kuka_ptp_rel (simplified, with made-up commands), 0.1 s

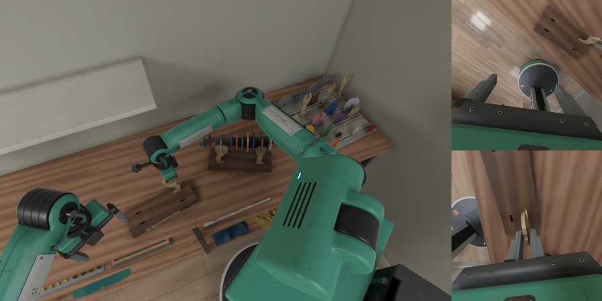R joints 86 20 -89 93 -94 90 3, 585 -17 157, 0 0 -100, 94 -34 0, 14. L joints 117 55 -92 115 -67 102 -117, 477 254 380, -1 0 -100, 0 -100 0, 110. Torso joints 638. Base. Camera 122 159 994, 37 -41 -83, -78 -62 -4

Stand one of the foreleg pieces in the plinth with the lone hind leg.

R: PTP_REL {A1 1.53, A2 0.46, A3 1.19, A4 0.39, A5 1.55, A6 1.56, A7 0.94}
R: GRIP(21.9)
